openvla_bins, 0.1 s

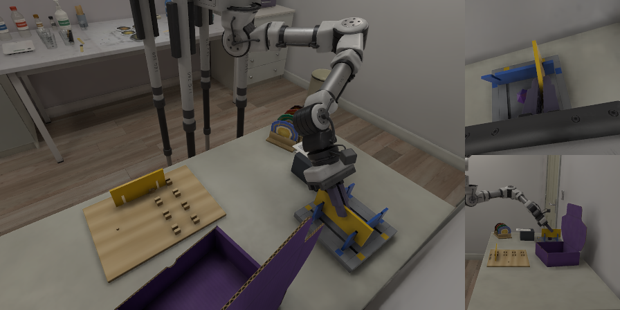R 258 129 596, 35 93 5, -84 34 -43, 5. Base. Camera 587, 3 -75 -66

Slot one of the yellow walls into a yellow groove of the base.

128 132 132 128 128 128 0 128 128 128
